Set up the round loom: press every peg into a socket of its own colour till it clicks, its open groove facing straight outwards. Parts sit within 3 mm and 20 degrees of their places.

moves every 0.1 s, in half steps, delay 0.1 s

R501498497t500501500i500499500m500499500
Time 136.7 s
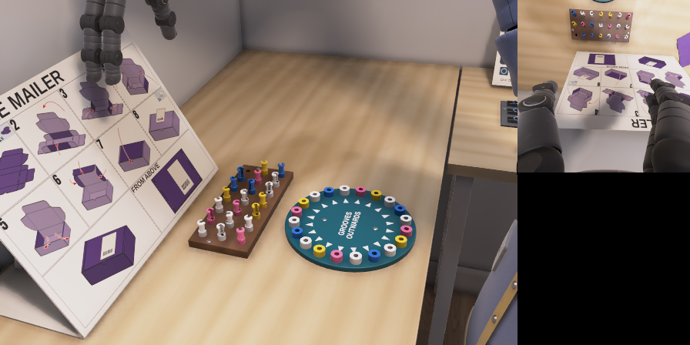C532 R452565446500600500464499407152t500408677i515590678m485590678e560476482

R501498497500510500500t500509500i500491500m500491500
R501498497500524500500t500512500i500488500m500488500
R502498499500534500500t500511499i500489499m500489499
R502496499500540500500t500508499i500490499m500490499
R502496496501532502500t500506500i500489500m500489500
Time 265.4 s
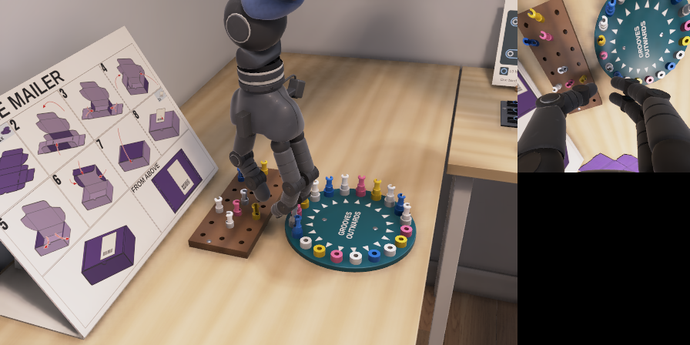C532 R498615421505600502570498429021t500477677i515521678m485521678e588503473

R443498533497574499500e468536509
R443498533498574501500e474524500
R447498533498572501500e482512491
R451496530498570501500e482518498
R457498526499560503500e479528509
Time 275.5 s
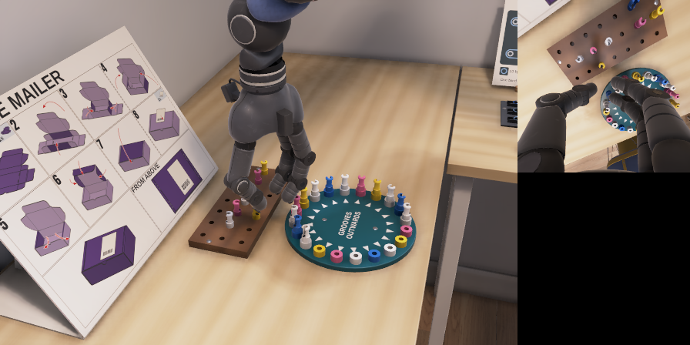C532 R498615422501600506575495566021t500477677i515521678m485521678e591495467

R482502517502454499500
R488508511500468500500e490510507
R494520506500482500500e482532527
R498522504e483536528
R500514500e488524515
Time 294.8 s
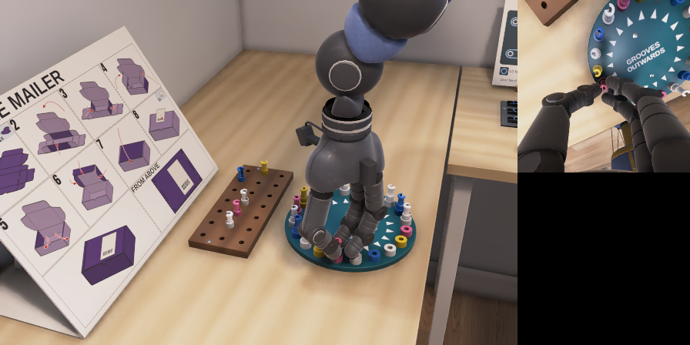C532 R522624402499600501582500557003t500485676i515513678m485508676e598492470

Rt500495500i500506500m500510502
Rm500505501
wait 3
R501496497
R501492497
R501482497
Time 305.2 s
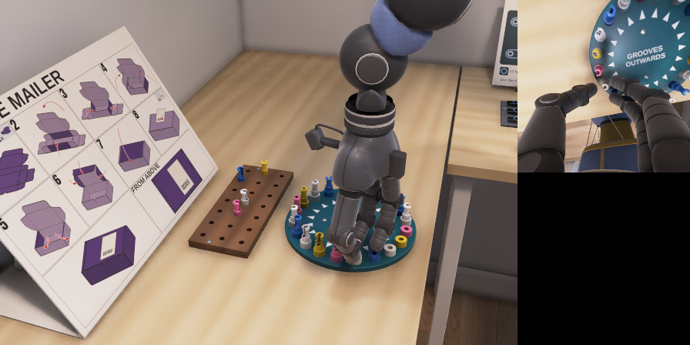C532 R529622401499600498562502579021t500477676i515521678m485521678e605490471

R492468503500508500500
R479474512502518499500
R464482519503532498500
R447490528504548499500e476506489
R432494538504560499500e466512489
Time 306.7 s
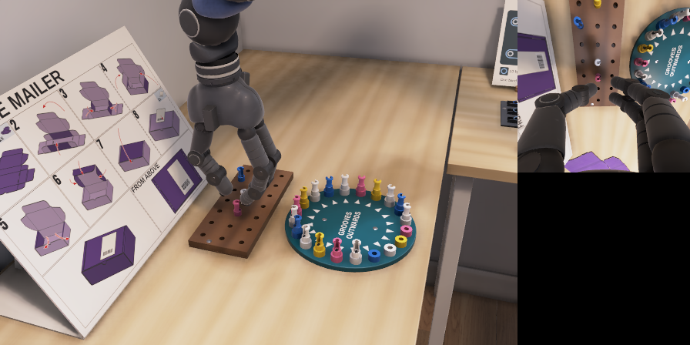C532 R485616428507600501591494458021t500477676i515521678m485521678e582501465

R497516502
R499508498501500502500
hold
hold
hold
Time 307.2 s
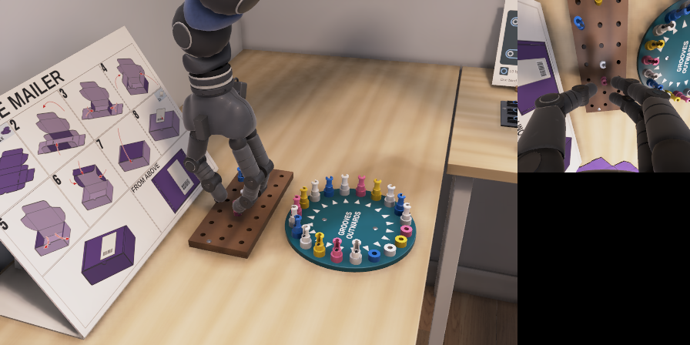C532 R483620429506600501589494454021t500477676i515521678m485521678e580504466

R502506499t500504500i500495500m500495500
R503516498
R503520498i500495500m500495500
R501518497t500504500i500495500m500495500
R501512497i500495500m500495500
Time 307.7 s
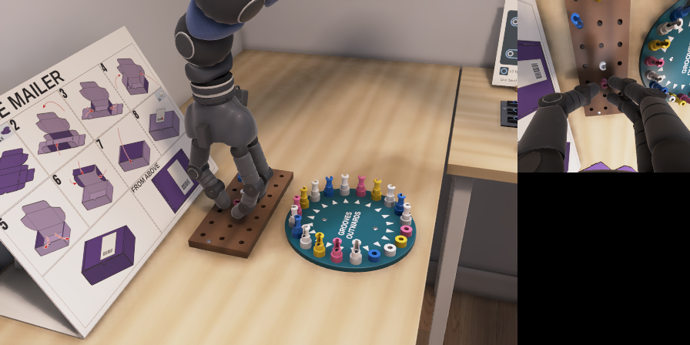C532 R483624429506600501589495454012t500481676i515516678m485516678e579506467

R501506497t500504501i500495500m500495500e493504497
Rt500504501i500495500m500495500
Rt500504500i500495500m500495500
R502494499t500506500i500500499m500496500
R502488499t500502499i500498499m500499500
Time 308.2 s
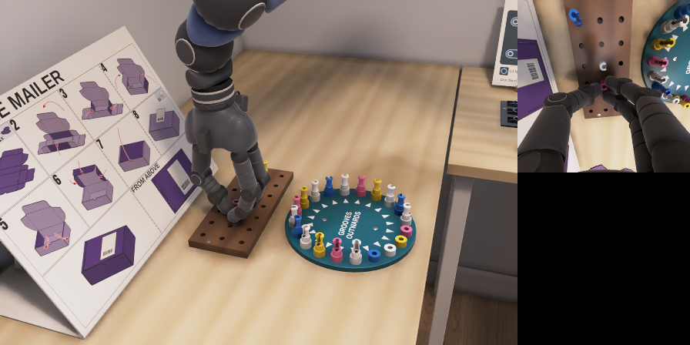C532 R483625429506600501589495454000t500487677i515510679m485508678e578506467

R502476499t500504498i500495498m500498499
R502466499i500493497m500498498
R505462497500502500500t500502499i500495498m500500499
R513462494500504500500t500502499m500500499
R531468492501508497500
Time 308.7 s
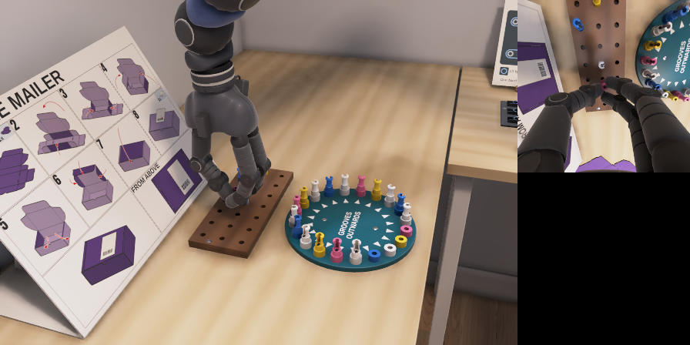C532 R484618429506600500588495453000t500488676i515510678m485506677e580504466

R552472487501512497500
R576480481501520497500e542490530
R597488479499526496500t500503499i500495499e549494542
R609494476498528494500t500504498m500499500e551502552
R615498474498530494500t500505498i500494498m500498500e555508557
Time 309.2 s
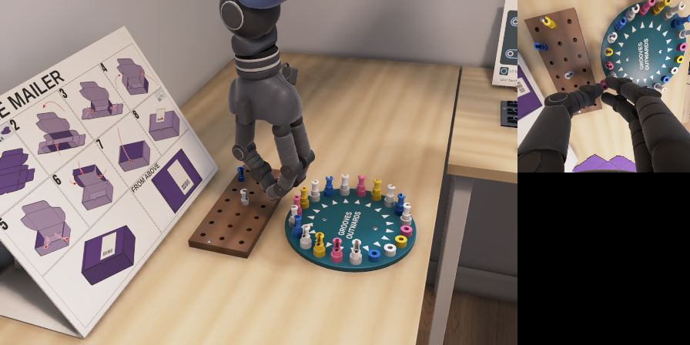C532 R503613425508600499579493439000t500488676i515510678m485506676e591500473

R618500475498532494500i500493497e556512559
R616498476498530494500t500506498m500498500e555514557
R612498476498528494500i500492497e554516553
R607500477497528492500m500498499e552518550
R586502481497524492500t500506498
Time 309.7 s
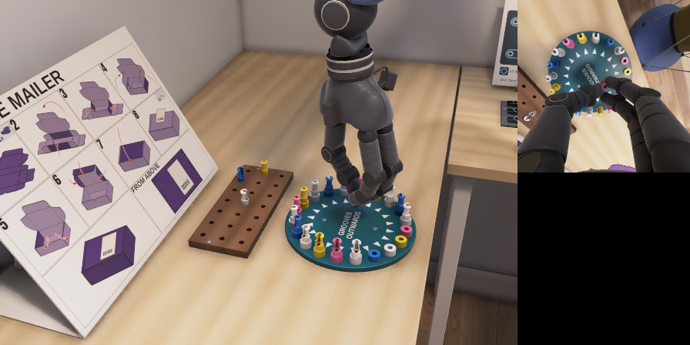C532 R534613418511599495558490420000t500489676i515510678m485504677e608502488

R562506485497516495500
R537516490498510497500
R520526494t500505498m500499500
R507528496t500504498i500493497
R502522496t500502499i500495498m500502501
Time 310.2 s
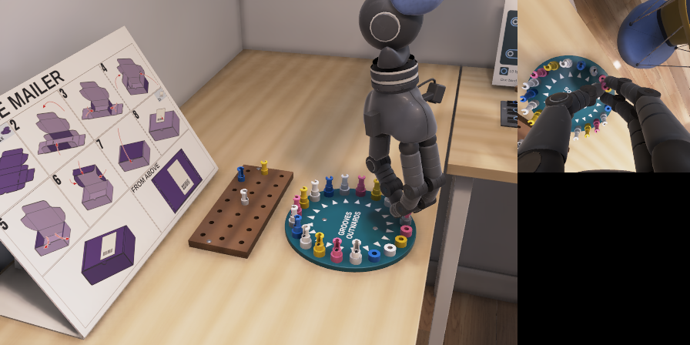C532 R546618416513599493549487414000t500489676i515510679m485504676e614506496

R501512497
R502504499
R502502499
hold
hold
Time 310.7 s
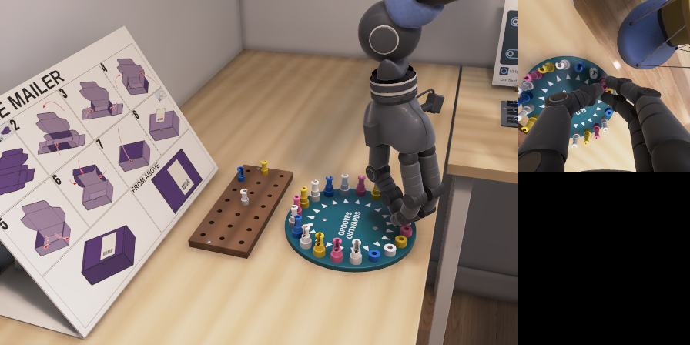C532 R546621416513599492549487414000t500489676i515510679m485505677e613509497

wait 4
R501500494506496501500t500505498i500493497m500498499e492486484
R502502492510494501500t500507497i500491496m500496498
R502502492507496500500t500508497
R502502496503498501500t500507497i500491496
R502502499
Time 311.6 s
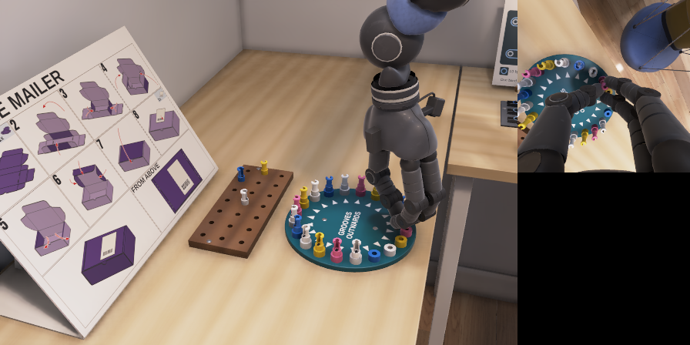C532 R546622415513599497551491415000t500489676i515509678m485504676e610505493

R502504499i500490496
R502510496
R502518496t500507497m500497499
R502524499t500509496i500488495m500496498
R502526499t500506498i500490496m500498499
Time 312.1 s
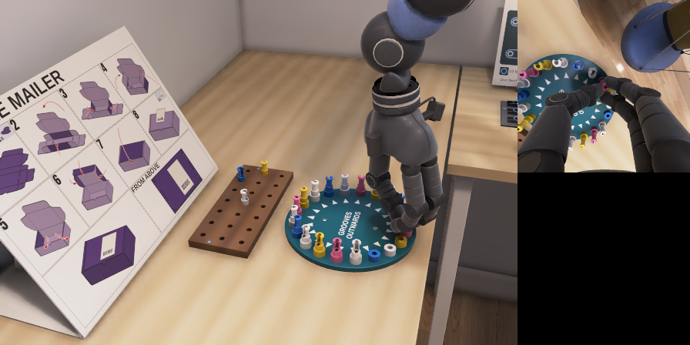C532 R546624415513599498552491415000t500490676i515509678m485504676e609506493

R503520498i500494498m500499500
R503518498t500503499i500495499m500501501
R503508498
R502496499500500500500
R502494499
Rt500504499
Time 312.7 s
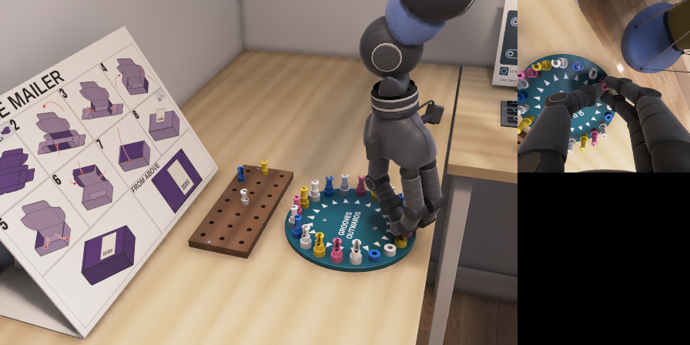C532 R546624415513599498552491415000t500490676i515510678m485504677e608507493

hold
R501496497t500506498i500493498m500499500
hold
Rt500508497i500491497m500497499
Rt500509496i500490496
Rt500510496m500496498
Rt500507497i500492497m500497499
Rt500502499i500497499m500499500
Rt500499500i500501500m500501500
Rt500498500i500502500m500503500
Rt500497500i500503500m500504500
Rt500496500i500504500m500505500
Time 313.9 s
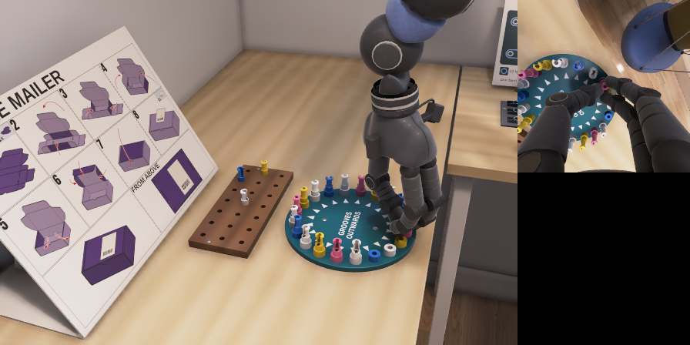C532 R546624415513599498552491415000t500488677i515511679m485504677e609507494

Rt500488500i500512499m500514501
Rt500491500i500510499m500513501
Ri500506499m500511501
Rt500499500i500501500
hold
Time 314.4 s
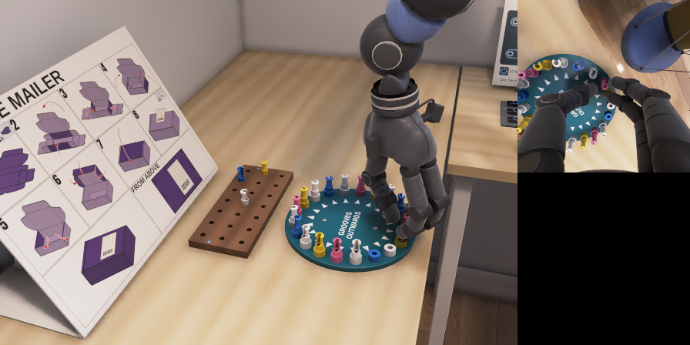C532 R546624415513599498552491415020t500478677i515522678m485518677e609507494

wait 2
R502496499
R503492498
R502482496e509492496
R501474497e513486494
R497468499500496500500
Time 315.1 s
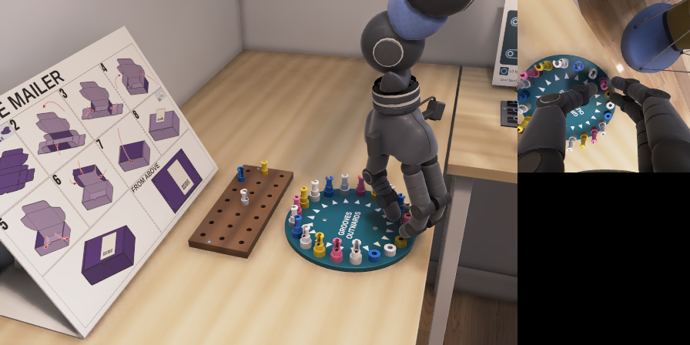C532 R547623415513599498552491415021t500477677i515521678m485521678e610506493

R495468503500492500500
R483474511500480500500
R470480520501466502500
R456488532501450502500e493484478
R447494540499436503500e488484474
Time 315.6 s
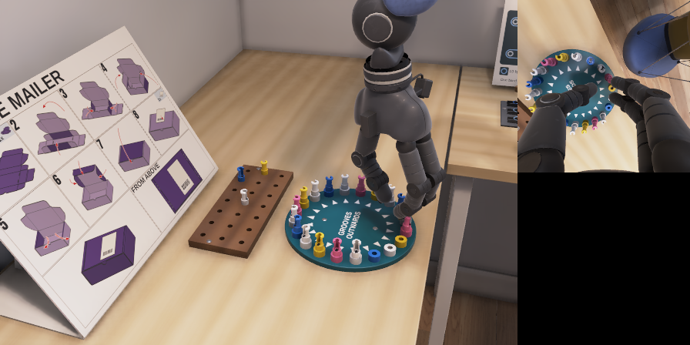C532 R543616418513599499564491424021t500477677i515521678m485521678e611502490

R442498546499430503500e487486477
R439498550499426503500e487488480
R441498551499424503500e488490482
R437496554499422503500e489490483
R437496554499422503500e490494485
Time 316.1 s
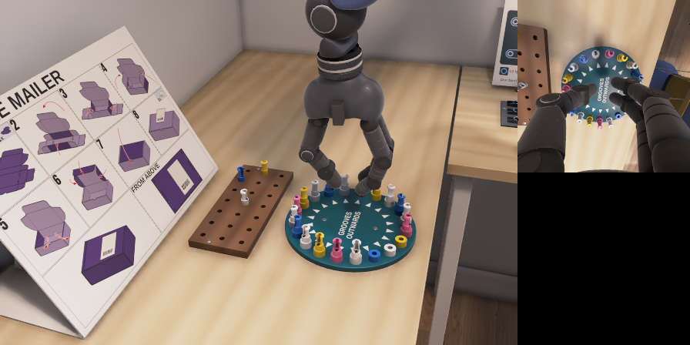C532 R527615431510599505598491480021t500477677i515521678m485521678e608498484

R437496556498420504500e492496488
R438498558498420504500e492496491
R438498558499422503500e487500492
R438498555498424501500e479522512
R442498553498428501500e479530519
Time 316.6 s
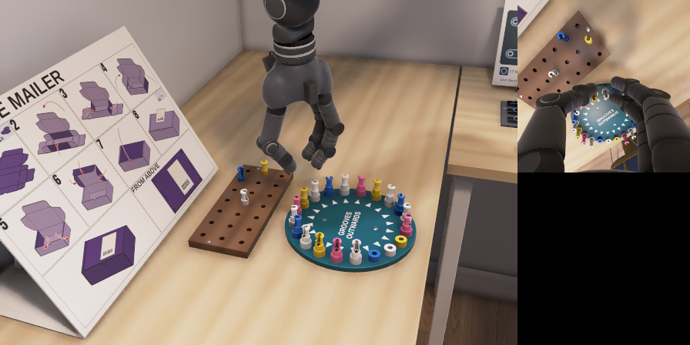C532 R509615448504600507586493551021t500477677i515521678m485521678e605496480

R452500546498442501500e479536523
R464504533499456503500e481534522
R479514519501472502500e484524515
R491522508501486502500
R496516501
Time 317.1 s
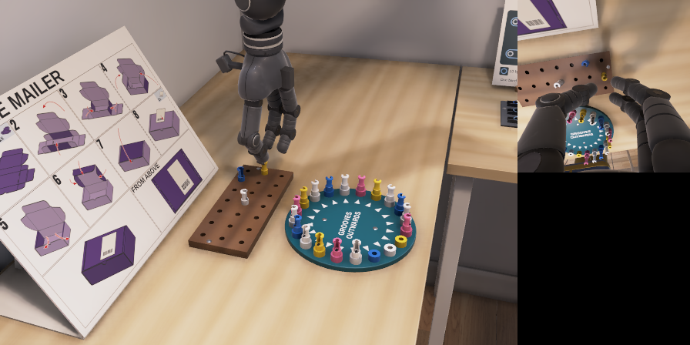C532 R498617459500600506552495585021t500477677i515521678m485521678e600503484

R500506500
R501500497500500500500
hold
hold
hold
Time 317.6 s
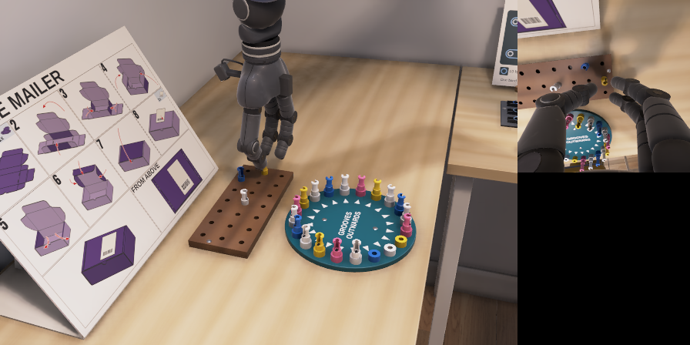C532 R497620459500600506550495586021t500477677i515521678m485521678e599505485

R502508499t500505500i500495500m500496500
R502516499
R502520499t500505500i500495500m500496500
R502516499t500505500i500495500m500496500
R503512498t500505500i500495500m500496500
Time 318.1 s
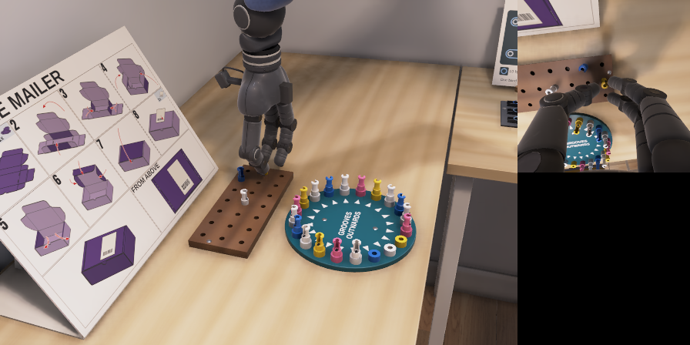C532 R497624460500600506550495586011t500483677i515516678m485517678e599506486

R502506496t500505500i500495500m500496500
Rt500505500i500495500m500496500
Rt500505500i500495500m500496500
R502494499t500500499i500499500m500496500
R502488499t500499499i500500499m500495500
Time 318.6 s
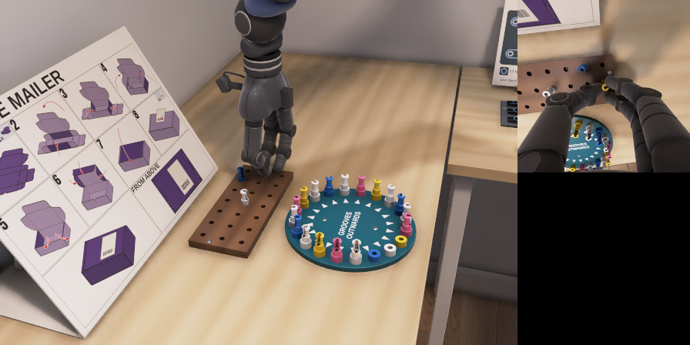C532 R497625459500600506550495586000t500489677i515511679m485511678e598507487

R501476497t500503499i500496499m500500499
R501466497t500507498i500494498m500499499
R502460496500502500500t500510497i500492497m500498498
R506460491502508499500i500492497m500497499
R512466482502520499500i500491496
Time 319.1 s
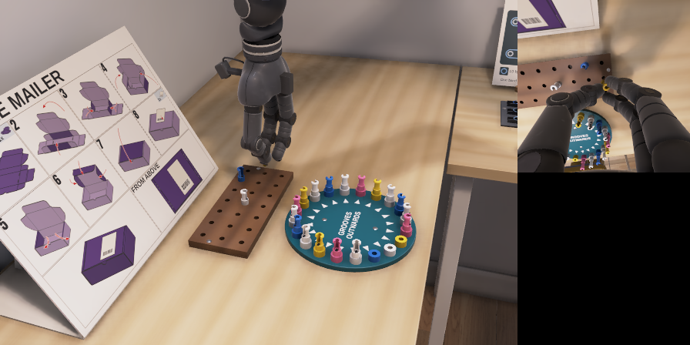C532 R497618459500600506551495586000t500491676i515511679m485508676e600505486

R520472472503532501500e506490494
R531482463503548501500e505496497
R538488453502562499500e501502502
R544494447502570499500
R546498446503574498500e497504502
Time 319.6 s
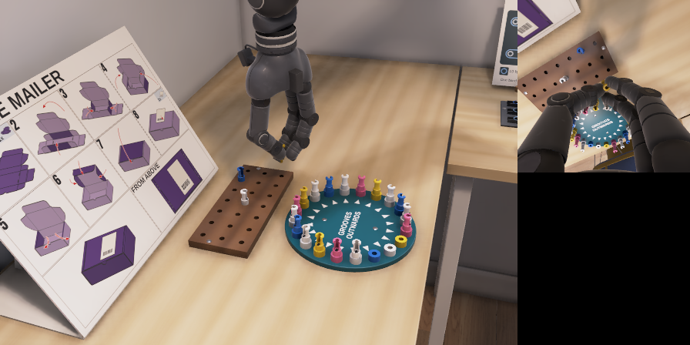C532 R505613450503600507582494557000t500491676i515511679m485507676e602502484

R546500446502576496500e500486486
R546496446502576496500e502486489
R545496449501574497500e502504506
R546500450501574497500
R544500451501576497500
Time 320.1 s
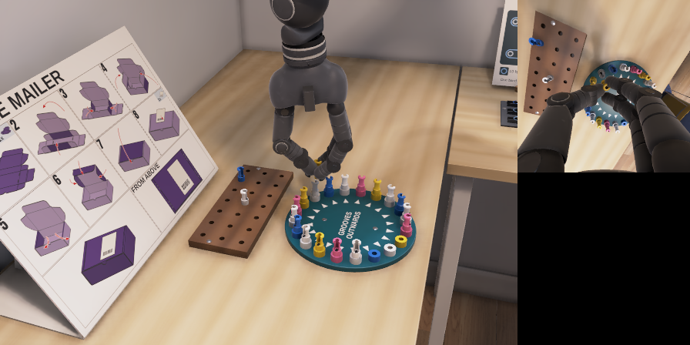C532 R517613436509599505599492489000t500491676i515511679m485507676e603500484

R546498450499576496500
R547498452498574497500e509524528
R548498454498574497500e514524532
R548498454498576497500e514528536
R548498454498576497500e519526536
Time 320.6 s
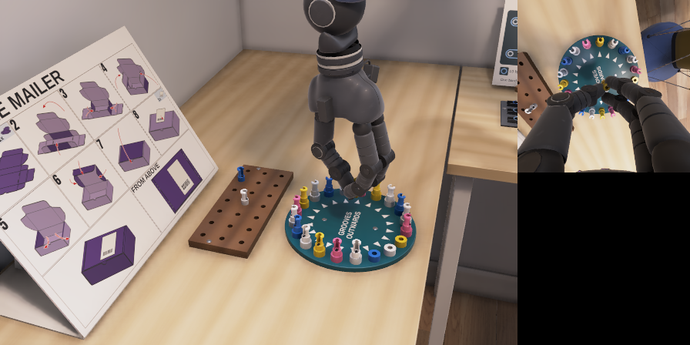C532 R530613423512599497568490427000t500491676i515511679m485507676e605506490

R549498455498574497500e534504523
R547498459498568497500e536502522
R540500466496554498500e525516527
R528508474497540499500
R516518485499526498500
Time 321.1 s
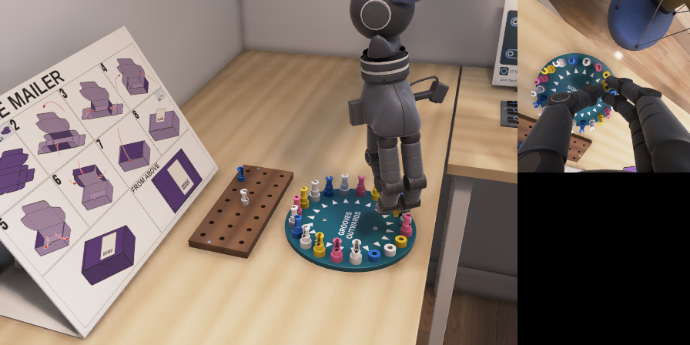C532 R542614412509599489514488402000t500491676i515511679m485507676e612508497

R508526490499512498500
R504528495497504499500
R503522498
R502512499500500500500
R501506497
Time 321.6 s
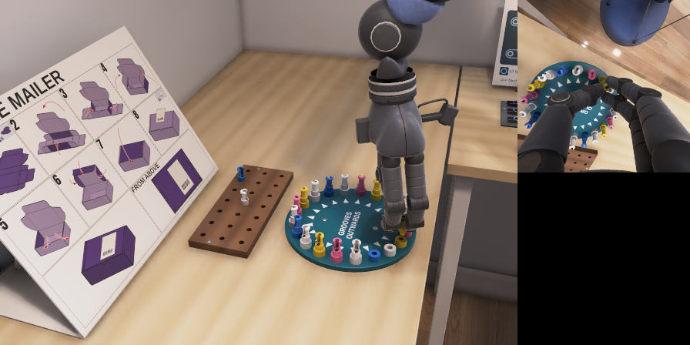C532 R543621411509599487505486401000t500491676i515511679m485507676e611513500

hold
hold
hold
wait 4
R500500500498494504500t500510495i500486494m500495498
R501502502496488505500t500516492i500482492m500491496
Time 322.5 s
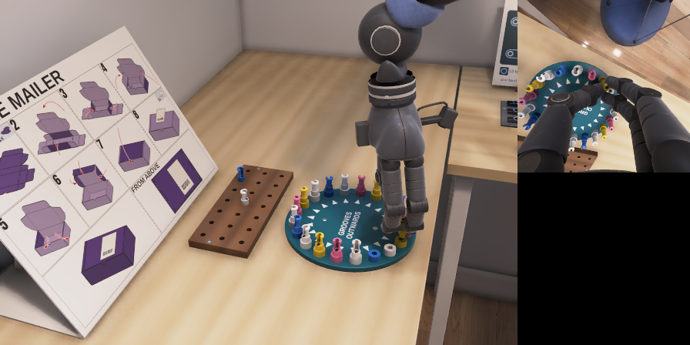C532 R543621411509599487506487401000t500491676i515511679m485506676e610514500

R503502501497490502500i500481492m500491496
R501502497498496501500t500516492i500481491
R499502496
R501504497e501502502
R502512496e499504503
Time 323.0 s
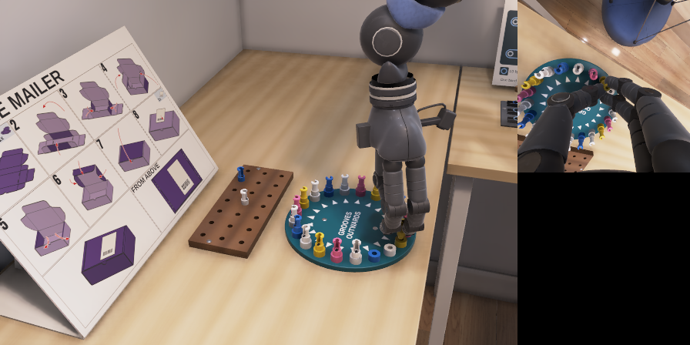C532 R543622411507599485512485402000t500492676i515511678m485504675e612515502

R502518496
R502524499
R502530499
Ri500484494m500495497
Rt500513495i500486496m500496498
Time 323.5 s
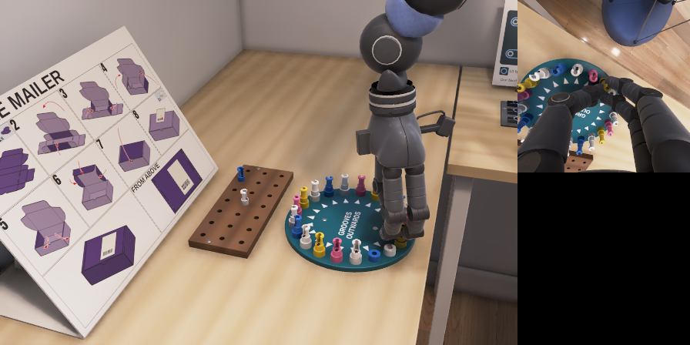C532 R543625411507599485512484402000t500493675i515511677m485504675e611516502

R503508498t500509496i500488497m500498499
R502498499t500505498i500491498m500501500
R501496497t500503499i500493498m500503501
R501496497
hold
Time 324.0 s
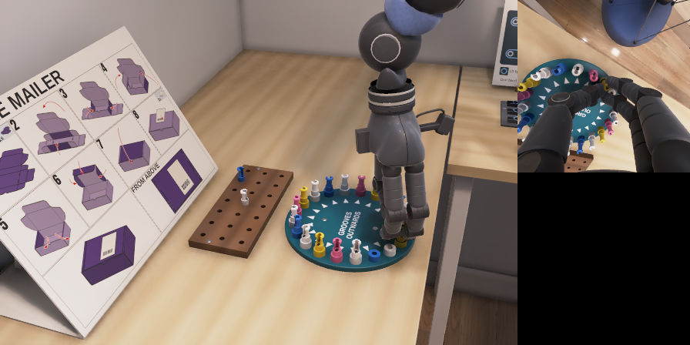C532 R543624411508599485512484402000t500492676i515512679m485506676e611516502

Rt500506497i500491497m500499500
Rt500507497
Ri500490497m500498500
Rt500508496i500490496m500498499
Rt500509496i500489496m500497499
Rt500507497i500492497m500498499
Rt500502499i500497499m500499500
Rt500499500i500501500m500501500
Rt500498500i500502500m500503500
Rt500497500i500503500m500504500
Rt500496500i500504500m500505501
Rt500487500i500510499m500512501
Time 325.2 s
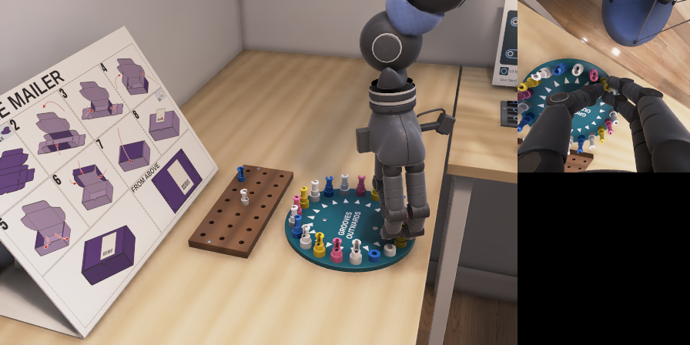C532 R543624411507599485512485402000t500490676i515514679m485508676e611516502

Ri500510499m500511502
Rt500492500i500505499
Ri500501500m500504501
Ri500498500
hold
hold
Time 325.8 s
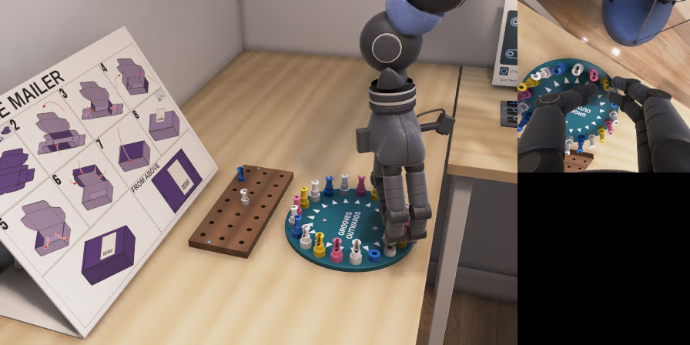C532 R543624411507599485512485402021t500477676i515522678m485520678e611516502

R503496498
R503492498
R501482497
R499474498
R497468499e513484494
R489468502500496500500
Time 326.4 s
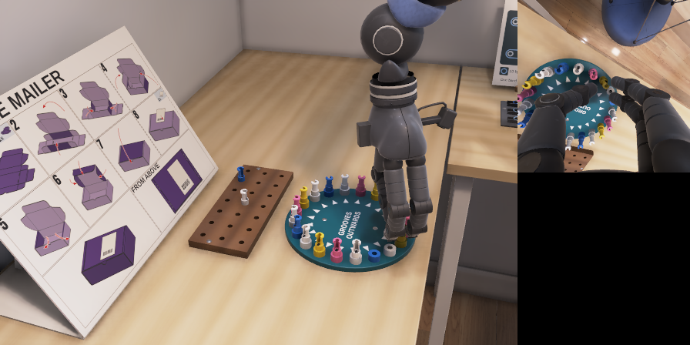C532 R543621411507599485512485402021t500477676i515521678m485520678e612515502

R472472509503490501500
R453480517503486501500
R429488528503480501500e467486472
R412496537504474502500e457484461
R399498540505468504500e447484453
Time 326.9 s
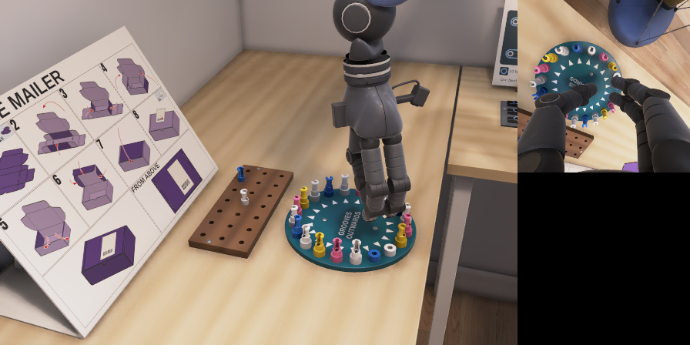C532 R533615416509599487522486404021t500477676i515521678m485521678e609510497

R396498542508468504500e445486450
R395496544506468506500e443486447
R397498544506466506500e443490447
R400498545506468506500e445492446
R407500540506470506500e447496449
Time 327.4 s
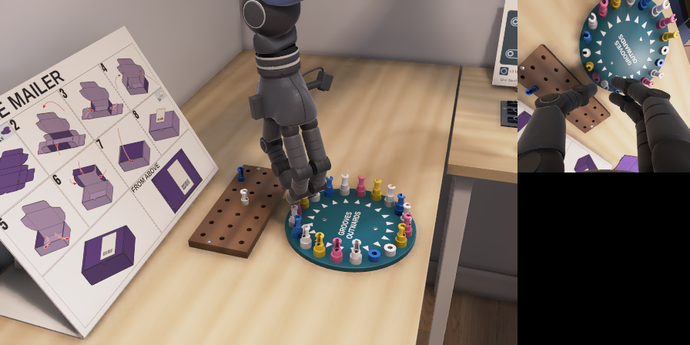C532 R505615428509599494551490414021t500477676i515521678m485521678e594506482

R423500532504476507500e456502459
R443504523503482505500
R468516514502490503500
R486524504502496503500
R496518501502498503500
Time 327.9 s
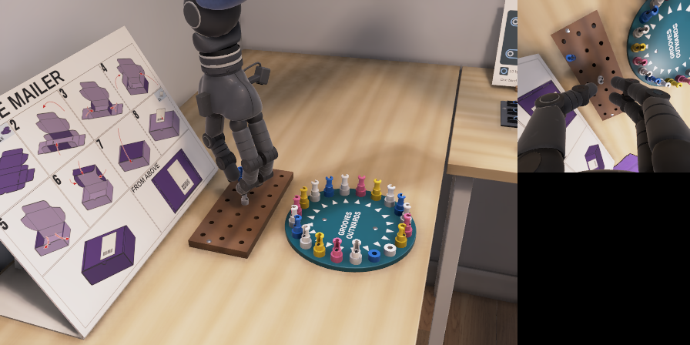C532 R486617437507600498567493426021t500477676i515521678m485521678e584506473

R499506498
hold
hold
hold
R502504499t500504500i500495500m500495500
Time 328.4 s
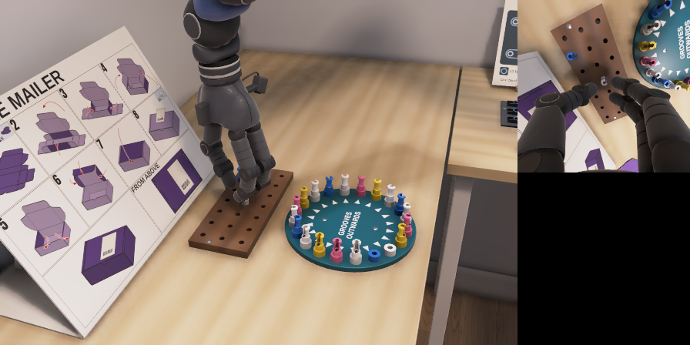C532 R485620437506600498567495426021t500477676i515521678m485521678e583507473

R502514499
R502518499i500495500m500495500
R502518499t500504501i500495500m500495500
R502514496i500495500m500495500
R502508496t500504500i500495500m500495500
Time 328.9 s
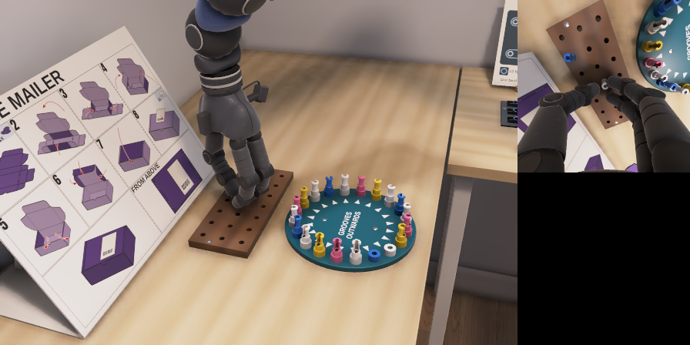C532 R485625437506600499567495426009t500483677i515514678m485514678e582510475

Rt500506500i500495500m500495500
Rt500506500i500495500m500495500
R501492497t500505500i500499500
R501486497t500502499i500497499m500499499
R502476499t500504497i500495497m500498498
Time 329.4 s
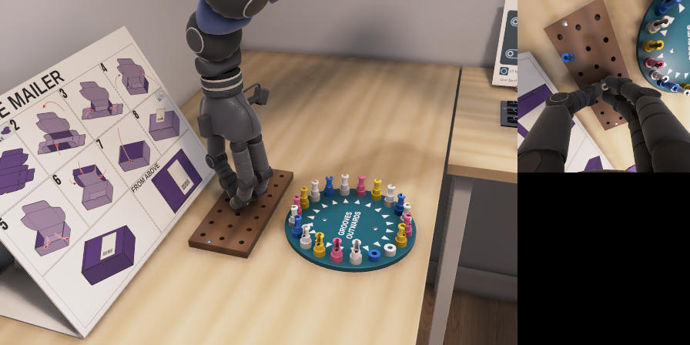C532 R485625437506600498567495426000t500489677i515511679m485507678e582510475

R502466499t500506496i500492496m500496497e504484488
R505462497500502500500
R511462491500504500500m500497499
R525466483501512497500t500505498i500493497
R543472474501520497500
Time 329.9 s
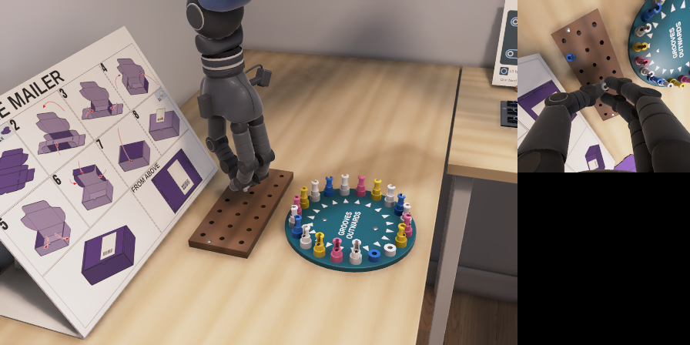C532 R487616436506600498565495425000t500490675i515510678m485504676e585506473

R564482462498530497500
R582488453498538497500e537506541
R592494446498544497500e540510546
R597496443497546495500e540516550
R599500444496546493500e540522553
